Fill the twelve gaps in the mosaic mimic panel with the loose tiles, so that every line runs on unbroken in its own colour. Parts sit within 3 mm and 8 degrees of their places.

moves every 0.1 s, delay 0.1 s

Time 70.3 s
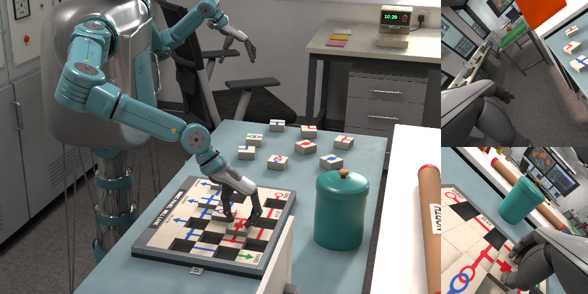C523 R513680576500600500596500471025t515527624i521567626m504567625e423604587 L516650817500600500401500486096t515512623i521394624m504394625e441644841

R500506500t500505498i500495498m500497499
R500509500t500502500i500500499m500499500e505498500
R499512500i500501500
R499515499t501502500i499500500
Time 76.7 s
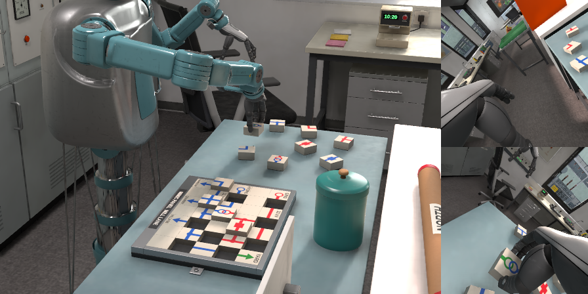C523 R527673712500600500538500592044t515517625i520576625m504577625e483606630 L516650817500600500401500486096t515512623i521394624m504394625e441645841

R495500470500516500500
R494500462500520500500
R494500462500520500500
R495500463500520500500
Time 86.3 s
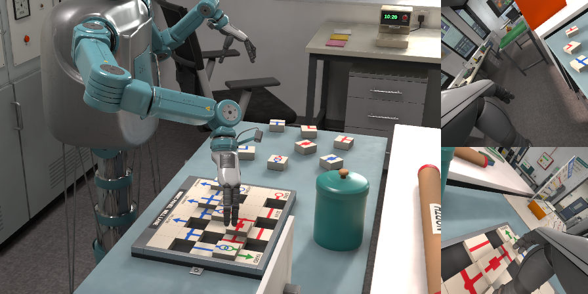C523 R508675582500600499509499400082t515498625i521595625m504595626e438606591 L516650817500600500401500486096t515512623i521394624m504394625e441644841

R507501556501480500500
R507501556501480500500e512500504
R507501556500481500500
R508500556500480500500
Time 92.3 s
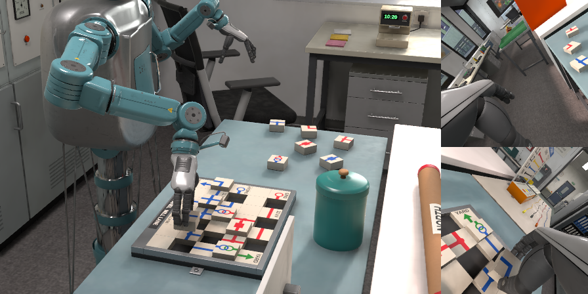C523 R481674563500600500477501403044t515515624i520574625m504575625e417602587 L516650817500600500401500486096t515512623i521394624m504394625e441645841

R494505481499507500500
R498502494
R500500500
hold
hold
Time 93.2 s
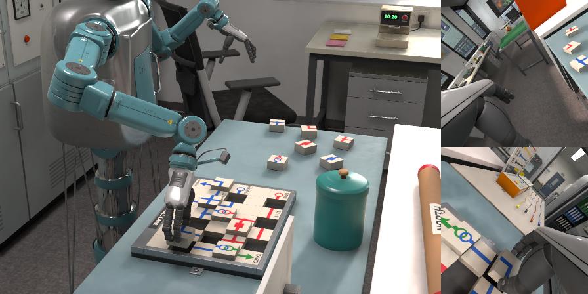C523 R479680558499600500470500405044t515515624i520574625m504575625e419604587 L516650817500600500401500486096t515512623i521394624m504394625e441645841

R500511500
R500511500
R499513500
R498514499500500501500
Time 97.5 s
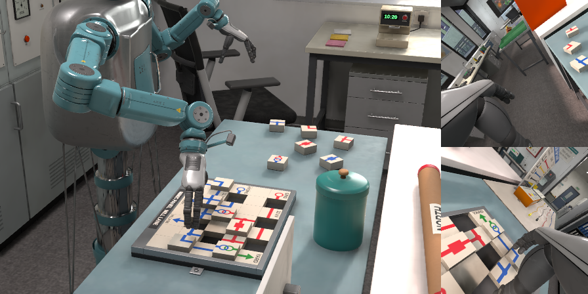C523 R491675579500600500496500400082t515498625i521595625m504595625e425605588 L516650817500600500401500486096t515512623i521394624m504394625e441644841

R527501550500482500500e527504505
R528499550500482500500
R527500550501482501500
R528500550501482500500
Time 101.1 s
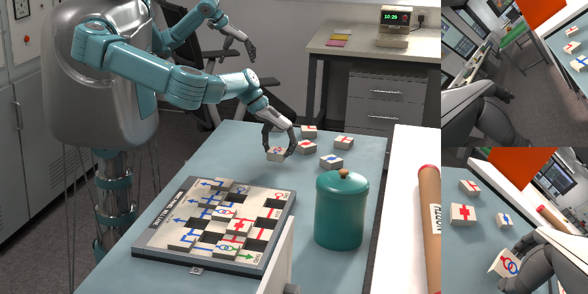C523 R543676676501600500592500460044t515515624i521574625m504575625e479615625 L516650817500600500401500486096t515512623i521394624m504394625e441644841

R481488457500516501500e484494474
R478496452500519500500t503535490m501487496e480497472
R478499451500519500500e479498474
R478501451499519501500e478498475
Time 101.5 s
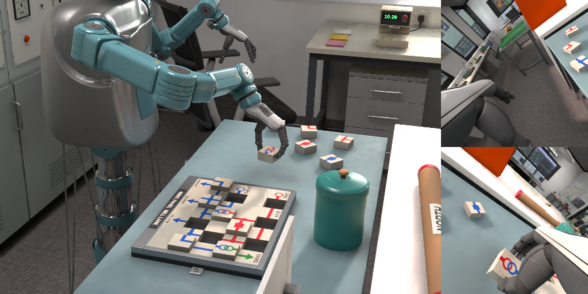C523 R534673657501600501579500438044t515515624i522573626m504574626e471613613 L516650817500600500401500486096t515512623i521394624m504394625e441645841

R478501451499519501500e477499477
R479500452500519500500e476497478
R479500452500519500500
R478500452500519501500
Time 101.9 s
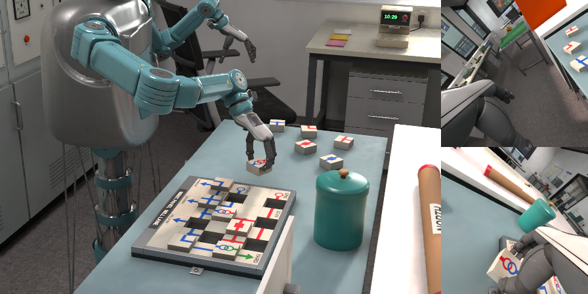C523 R525673636501600500559500419044t515515624i522573626m504574626e461612604 L516650817500600500401500486096t515512623i521394624m504394625e441644841

R478500451500519501500
R479500451499518500500
R479500452499518500500
R478500452500519500500e475493486
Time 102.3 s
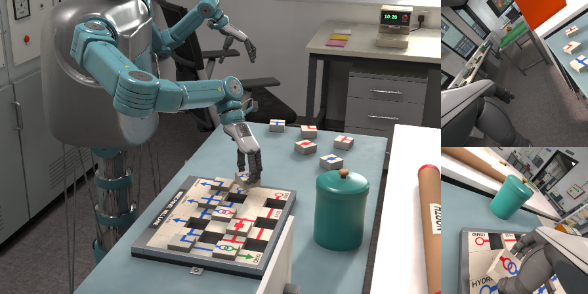C523 R517673616500600500535500406044t515515624i522573626m504574626e450611596 L516650817500600500401500486096t515512623i521394624m504394625e440644841

R478500451500519500500e477492488
R479500451500519500500
R479500452500519501500
R478500452500519501500
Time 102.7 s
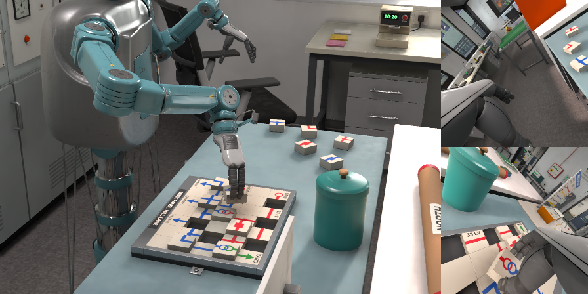C523 R508673595500600501508501400044t515515624i522573626m504574626e440608592 L516650817500600500401500486096t515512623i521394624m504394625e441645841

R478500451499518500500
R479500451499518500500
R479501453499518500500
R482505461500515500500
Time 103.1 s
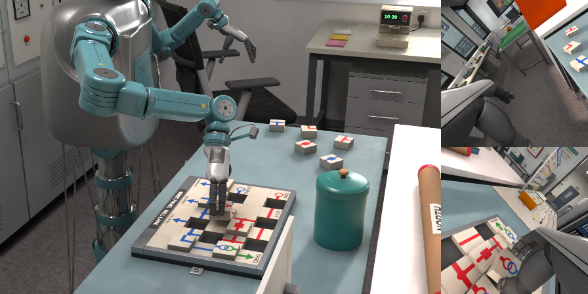C523 R499674575500600500482500402044t515515624i522573626m504574626e433607589 L516650817500600500401500486096t515512623i521394624m504394625e441645841

R487507470500512500500t504535491
R493505484
R498502495499502500500
hold
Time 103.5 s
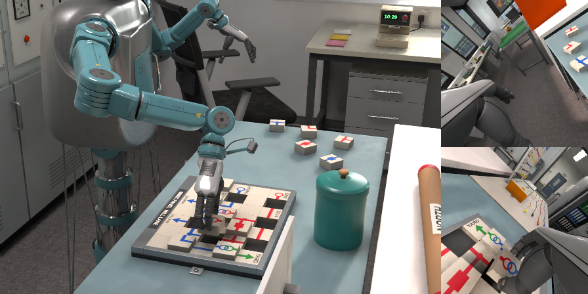C523 R495676566500600500471500404044t516515624i522573626m504574626e432607589 L516650817500600500401500486096t515512623i521394624m504394625e441645841

hold
R500500500500500500500
R500504500
R499510500499499500500
R499514500
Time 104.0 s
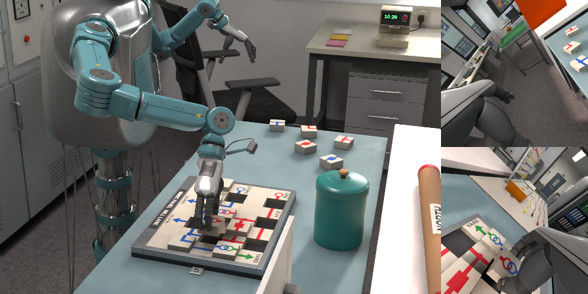C523 R495677567500600500471500404044t516515624i522573626m504574626e432608589 L516650817500600500401500486096t515512623i521394624m504394625e441645841

R499514499e503501501
R500512499
R500510500
R499512500
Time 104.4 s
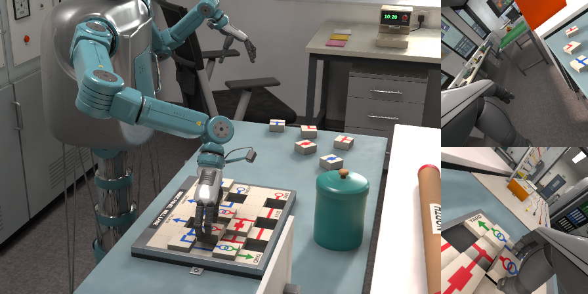C523 R495682566500600499472499404044t516514624i522573625m504573625e434609590 L516650817500600500401500486096t515512623i521394624m504394625e441644841

R499514499
R499512499
hold
hold
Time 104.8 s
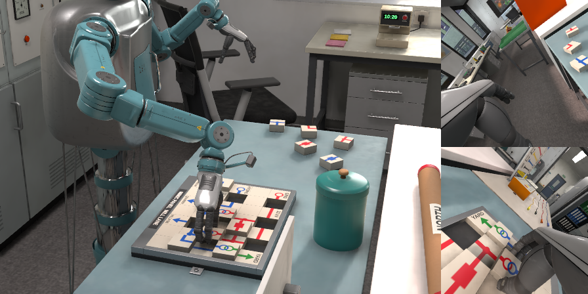C523 R495684567501600499472499404044t516514624i522573625m504573625e434610590 L516650817500600500401500486096t515512623i521394624m504394625e441644841

hold
R499504499t501519497i499488497m500494498
R499501499t500501500i500500501m500500501
Rt500499500i500501500m500501500
R500498500t500499500i500502500m500502500
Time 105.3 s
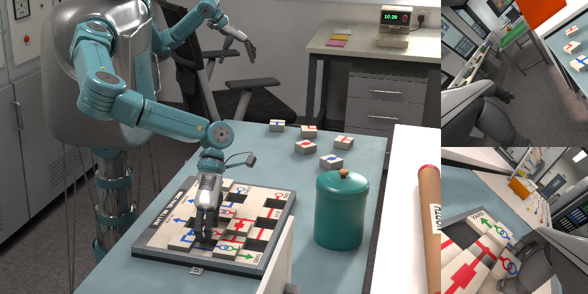C523 R495684566500600499472499404047t515512625i522574626m504574626e434610590 L516650817500600500401500486096t515512623i521394624m504394625e441645841

R500489501t500499500i500502500m500503500
R502480501501501500500t500499500i500503500m500503500
R501484501t500498500i500506500m500505500
Rt500501500i500505500
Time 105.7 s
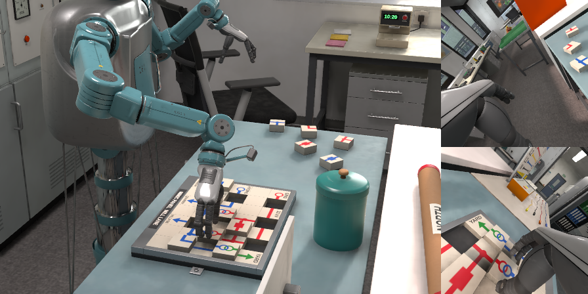C523 R496679567500600500471500404052t516510625i522578626m504578626e433608589 L516650817500600500401500486096t515512623i521394624m504394625e441644841

R500499500
Rt500503500i499500500
hold
R500501500t499506500i499494500m500494500
R501503500t499511500i500488500m500488500
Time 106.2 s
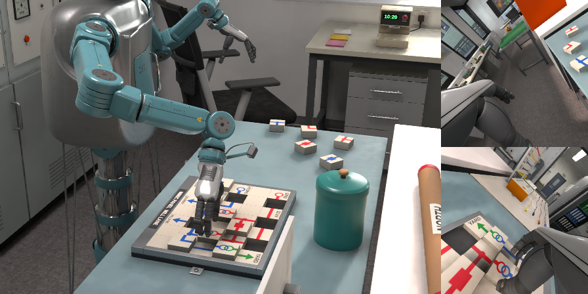C523 R496678567500600500471500404051t516513625i521579626m504580626e433608589 L516650817500600500401500486096t515512623i521394624m504394625e441644841

R501504500t500512500i500487500m500487500
R500503500t500511500i500493500m500494500
R499502500t500504500i500495500m500495500
R500502500t500504500
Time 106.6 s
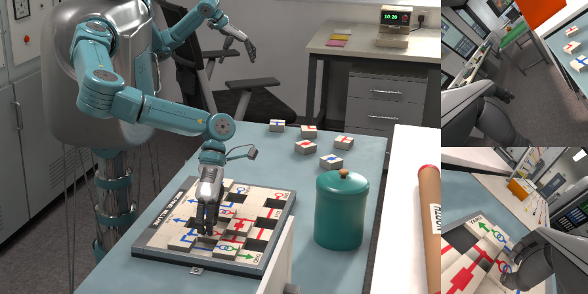C523 R496680567500600500471500404027t515526625i521568626m504568626e434608590 L516650817500600500401500486096t515512623i521394624m504394625e441644841

R500504499t500502499i500496499m500497499
R500508500t500502500i500499500
R500511500
R500513500
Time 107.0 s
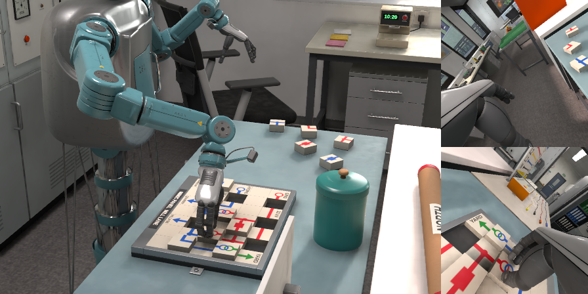C523 R496681567501600499471500404022t515528624i521564625m504565625e434609590 L516650817500600500401500486096t515512623i521394624m504394625e441644841

R500516500i500502500
hold
hold
Ri501502500
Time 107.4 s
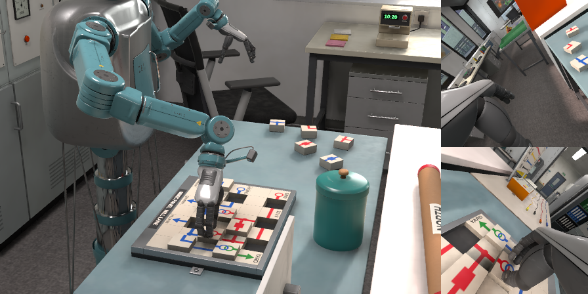C523 R496681567502600500470500404022t515528624i520565625m504565625e434609590 L515650817500600500401500486096t515512623i521394624m504394625e440645841

hold
R499514500t501496501i501505501m500504501
R499507499t501488501i501512501m500511501
R499498499t501480500i501520500m500519500
R500490499t501471499i500527499m500520500
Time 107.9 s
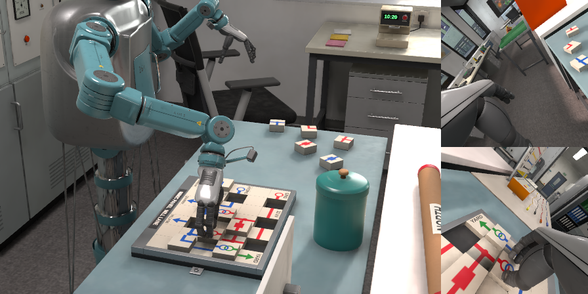C523 R496681567501600500471500404039t515521625i522575626m504574625e434609590 L516650817500600500401500486096t515512623i521394624m504394625e441645841

R500480500t501474499i500521499m500524499
R499471501t500484500i499513500m500515500
R500469501t499495500i499504500m500508500
R500480500
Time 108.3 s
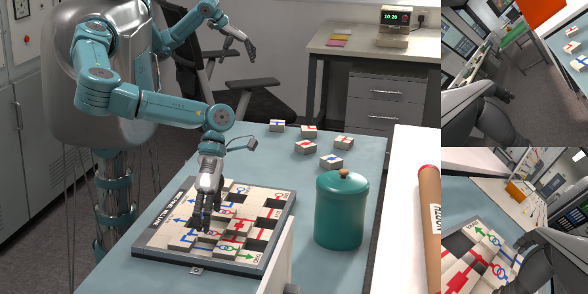C523 R496671567500600500471500404085t516496624i521596625m504596625e432606589 L516650817500600500401500486096t515512623i521394624m504394625e441644841

R500492500i500499500
R500499500
hold
hold
B502502504
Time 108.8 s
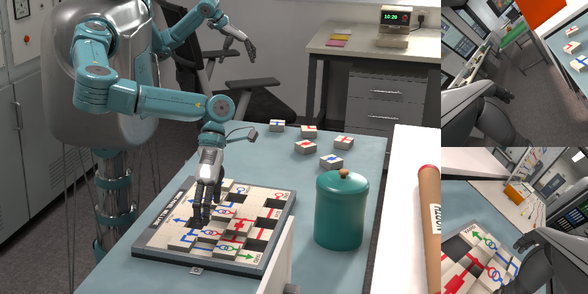C523 R496669567500600500471500404082t515498624i521596625m504596625e431606589 L516650817500600500401500486096t515512623i521394624m504394625e441644841

B508508516
B515516533
B522524549
B527530560
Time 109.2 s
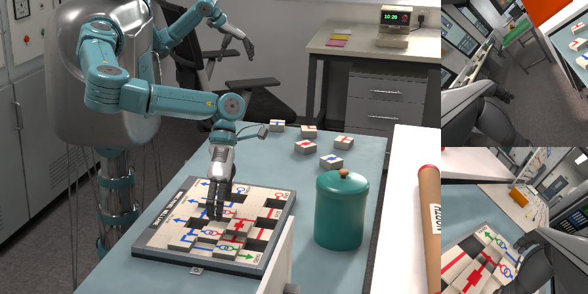C523 R511669576500600500477500403082t515498624i521596625m504596625e450606596 L514649827500600500402500479096t515512623i521394624m504394625e436644848

B530533565
B530533565
B528531560
B523526551
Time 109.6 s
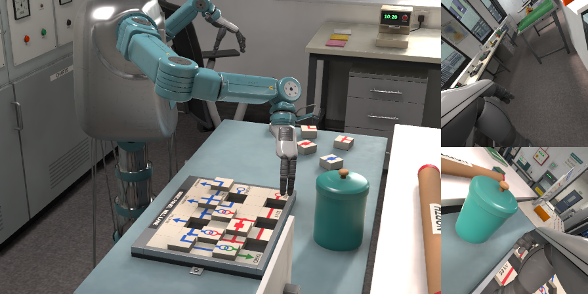C523 R552669612500600500497500400082t515498624i521596625m504596625e488606619 L506650858500600500408500461096t515512623i521394624m504394625e426645864

B517518537
B509509520
hold
hold
